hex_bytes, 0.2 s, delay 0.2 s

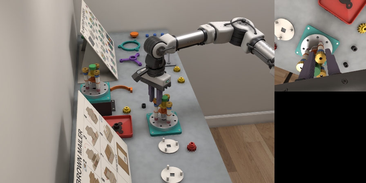R 49 814 1171, 0 100 0, -74 0 68, 24. Base. Camera 1740, -1 55 83, 100 3 0

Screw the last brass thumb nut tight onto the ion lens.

7FA812801801800D4CDD9800800800
